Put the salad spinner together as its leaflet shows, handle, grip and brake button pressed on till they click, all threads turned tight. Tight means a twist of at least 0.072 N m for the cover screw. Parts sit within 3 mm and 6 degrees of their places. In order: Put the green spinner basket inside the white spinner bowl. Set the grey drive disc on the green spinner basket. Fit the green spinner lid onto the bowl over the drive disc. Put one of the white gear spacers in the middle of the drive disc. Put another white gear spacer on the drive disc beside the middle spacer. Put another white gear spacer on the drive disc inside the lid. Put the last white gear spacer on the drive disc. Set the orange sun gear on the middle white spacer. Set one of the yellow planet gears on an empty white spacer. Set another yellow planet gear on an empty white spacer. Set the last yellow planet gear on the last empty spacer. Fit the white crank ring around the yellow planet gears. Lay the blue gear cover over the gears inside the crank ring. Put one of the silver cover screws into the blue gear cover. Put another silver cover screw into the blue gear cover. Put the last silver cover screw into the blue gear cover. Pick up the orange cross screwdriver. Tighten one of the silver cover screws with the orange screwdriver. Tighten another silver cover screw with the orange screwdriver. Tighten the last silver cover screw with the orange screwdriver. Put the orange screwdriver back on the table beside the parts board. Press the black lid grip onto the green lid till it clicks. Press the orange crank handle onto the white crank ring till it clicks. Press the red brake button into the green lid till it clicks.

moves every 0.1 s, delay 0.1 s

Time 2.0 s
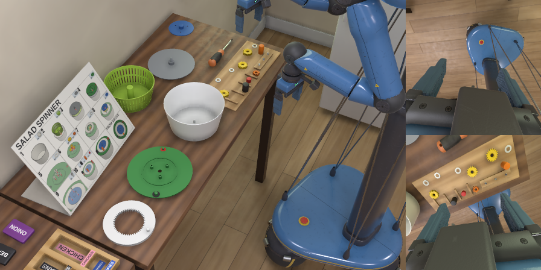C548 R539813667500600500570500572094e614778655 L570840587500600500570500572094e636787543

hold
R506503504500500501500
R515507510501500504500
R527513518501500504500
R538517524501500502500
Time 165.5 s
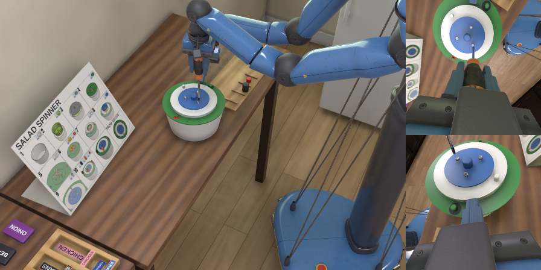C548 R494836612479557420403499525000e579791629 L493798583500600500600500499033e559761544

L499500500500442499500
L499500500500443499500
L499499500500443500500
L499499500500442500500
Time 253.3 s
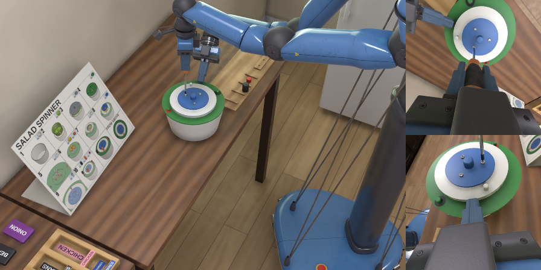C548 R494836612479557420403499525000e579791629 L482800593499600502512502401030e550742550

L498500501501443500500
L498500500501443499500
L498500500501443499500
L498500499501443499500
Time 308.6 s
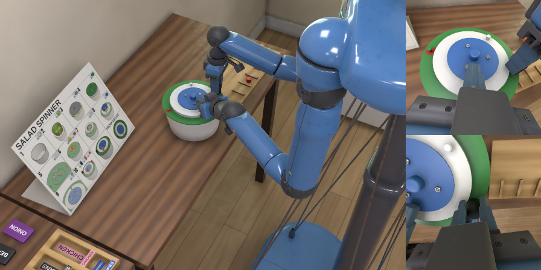C548 R508835602499600500537500593033e583793577 L493832582454551573584500554000e563800473

R500500500500500499500
R500500500
R499490501
R500480502500500500504
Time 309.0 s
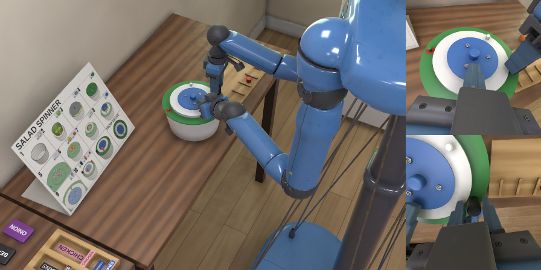C548 R508832602500600500537500593032e582792578 L493832582454551573584500554000e563800473

R503480509500500502500
R508487519501501503500
R517497533
R524505544500502499500
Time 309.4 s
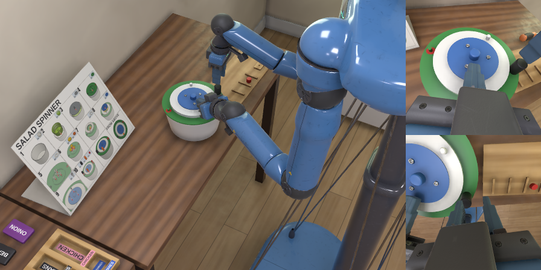C548 R512826610497600501538500593036e584793580 L493832582454551573584500554000e563800473

R527511550499503497500
R528514553499502497500
R528514554499502499500
R528514553500502500500
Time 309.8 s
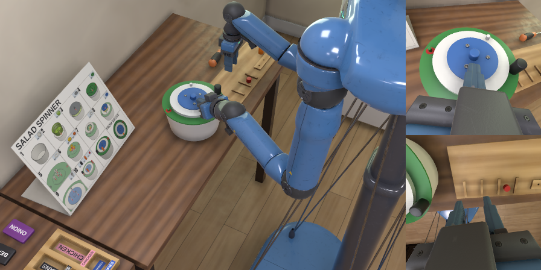C548 R524832633500600499541501591036e587792588 L493832582454551573584500554000e563800473

R528514553501502499500
R528514553501502499500
R528514554501503500500
R527515554
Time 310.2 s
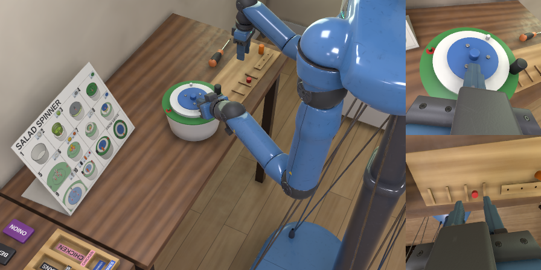C548 R535837653500600499544501590036e588791594 L493832582454551573584500554000e563800473

R527515554501502500500
R527515553501502500500
R526515551500502500500
R525515547500502499500
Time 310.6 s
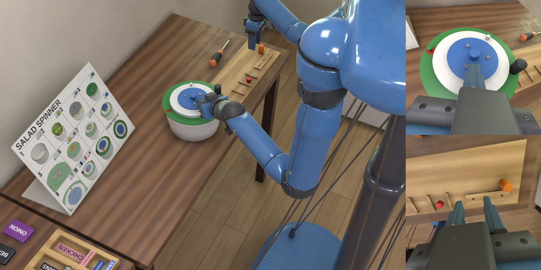C548 R549844679499600499547501588036e589784611 L493832582454551573584500554000e563800473

R519514537501502499500
R511513525
R504508513
hold
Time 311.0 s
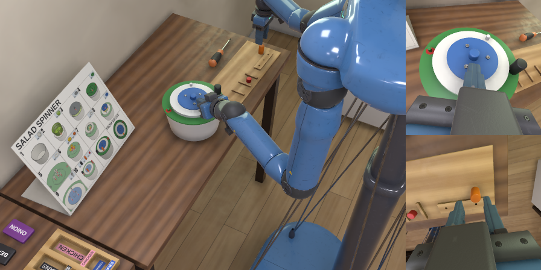C548 R555850691500600499548501587036e589777621 L493832582454551573584500554000e563800473

hold
R499500500
hold
hold
R499501501
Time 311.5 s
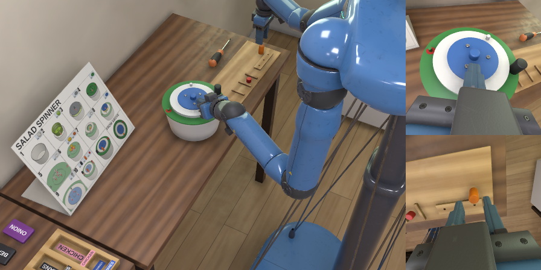C548 R555849691500600500548500587036e589777621 L493832582454551573584500554000e563800473

R498501501
hold
hold
hold
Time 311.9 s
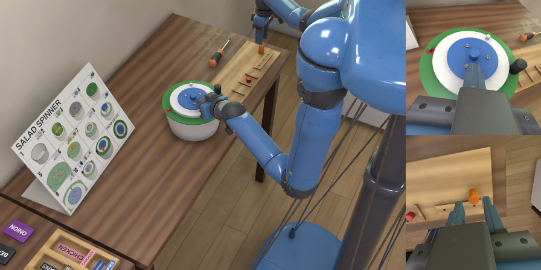C548 R555850691500600500548500587036e589777621 L493832582454551573584500554000e563800473

R500510500
R500519501
R499521501
R498518501
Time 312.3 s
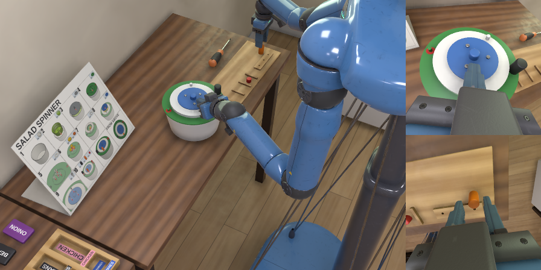C548 R555856691500600500548500587036e588775623 L493832582454551573584500554000e563800473

R499514500
R500510500
R499505500
R499502500
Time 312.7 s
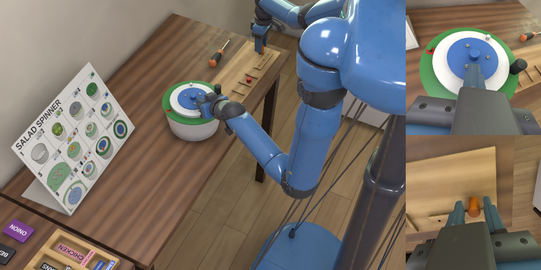C548 R555860691500600500548500587036e587773625 L493832582454551573584500554000e563800473

hold
R500501501500500500464
hold
R499500500
hold
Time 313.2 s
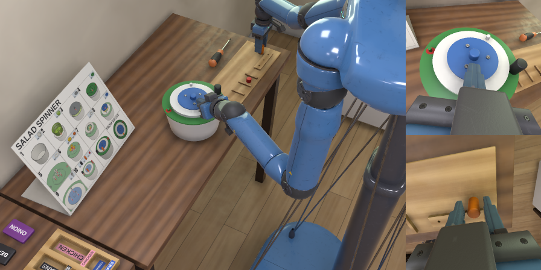C548 R555861692500600500548500587036e587773625 L493832582454551573584500554000e563800473

hold
hold
hold
hold
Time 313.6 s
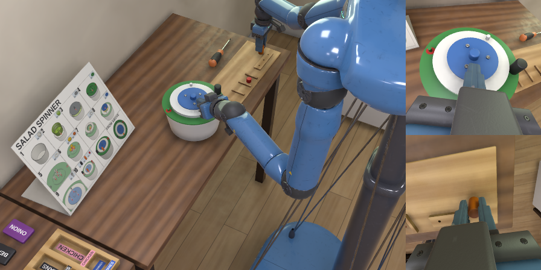C548 R555860691500600500548500587021e587773625 L493832582454551573584500554000e563800473

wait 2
R499493501
R498486499
R492481491
R483479481
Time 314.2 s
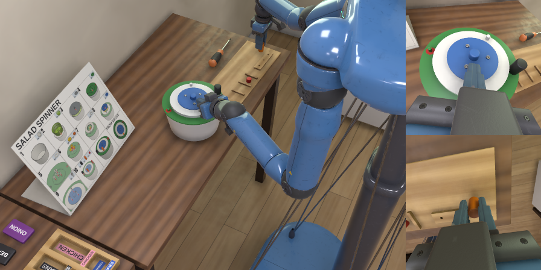C548 R554855690500600500548500587021e588776621 L493832582454551573584500554000e563800473

R471478468
R462480458
R459481454
R458481452
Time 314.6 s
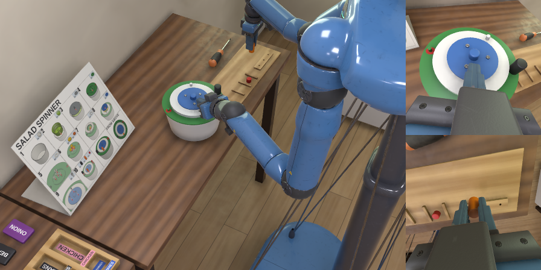C548 R542847676500600501548499587021e587782611 L493832582454551573584500554000e563800473

R457482452
R457482453
R458482453
R458482453
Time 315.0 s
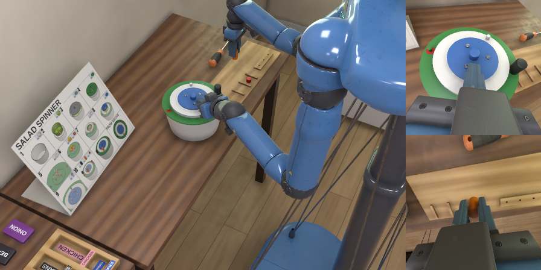C548 R521837652500600501548499587021e580786598 L493832582454551573584500554000e563800473

R457482453
R457482453
R458482453
R458483453
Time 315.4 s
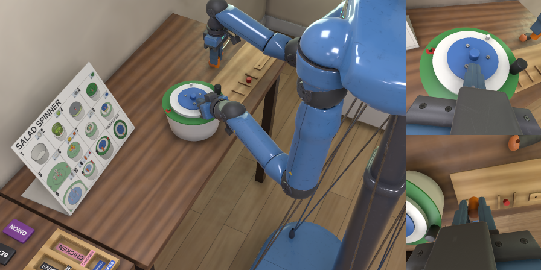C548 R504829630500600500549499587021e571784591 L493832582454551573584500554000e563800473

R459483455
R462485457
R468490465
R476495475
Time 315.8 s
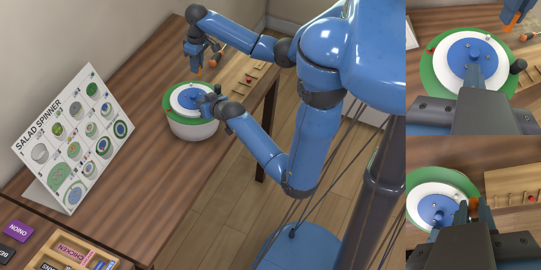C548 R488823612500600500549499587021e561779586 L493832582454551573584500554000e563800473

R487498487
hold
hold
hold
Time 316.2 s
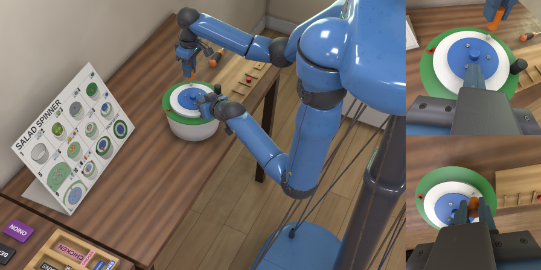C548 R485822608500600500548500587021e559778584 L493832582454551573584500554000e563800473

R500510501
R500519501
R499520501
R499517501
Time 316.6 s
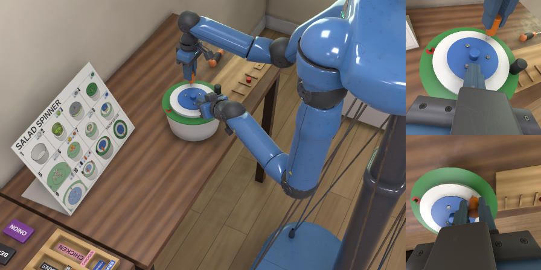C548 R485828608500600500548500587021e560779584 L493832582454551573584500554000e563800473

R499514500
R500514501
R499511501
R499514501
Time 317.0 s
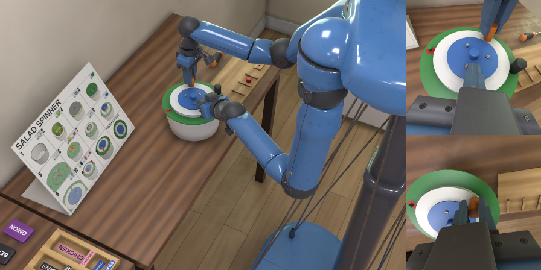C548 R485831608500600500548500587021e560779584 L494832582454551572584500554000e563799473

R499518501
R500521501
hold
hold
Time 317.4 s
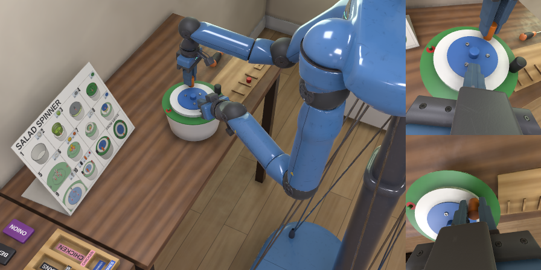C548 R485832608499600500549500587021e560778584 L494832582454551572584500554000e563799473

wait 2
R500512501
R500508501
R500504501
R500501500
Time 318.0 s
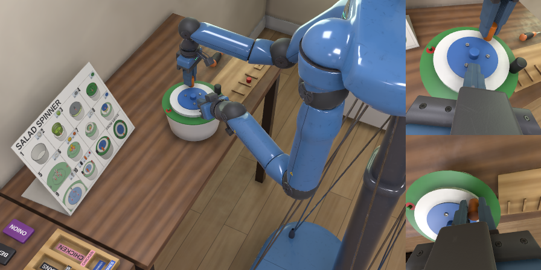C548 R485832608499600500548500587021e560779584 L494832582454551573584500554000e563800473

R500499500
R500497500
hold
hold
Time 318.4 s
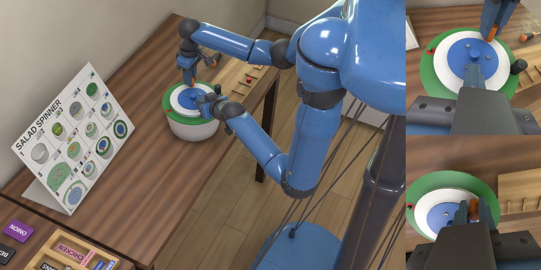C548 R485832608500600501549500587021e561779584 L493832582454551573584500554000e563800473

hold
R499498501499501500510
hold
R499498500499500499500
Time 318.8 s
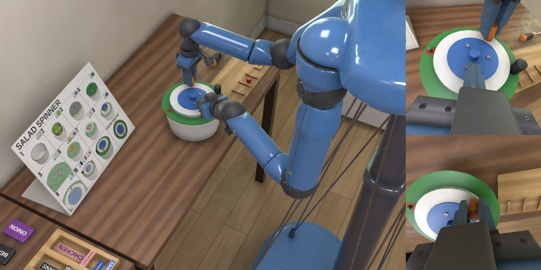C548 R485832608499600500549500587021e561779584 L493832582454551573584500554000e563800473

hold
R500500500
hold
R500494501
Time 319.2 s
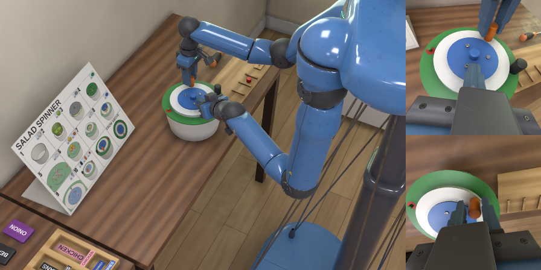C548 R485831608500600500549500587031e560779584 L493832582454551573584500554000e563800473

R499480501
R504474503500503500504
R513478508500510500500
R525491517500519499500
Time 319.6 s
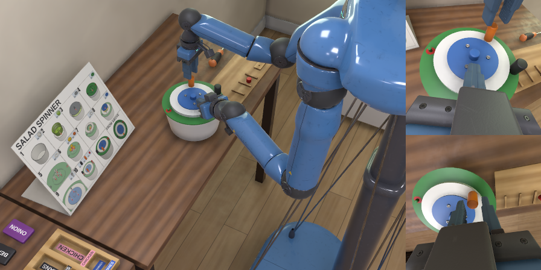C548 R487822610500600500555500584031e561780585 L493832582454551573584500554000e563800473

R535506525500528500500
R543519530500534500500
R547526533500537499500
R548529533500538499500
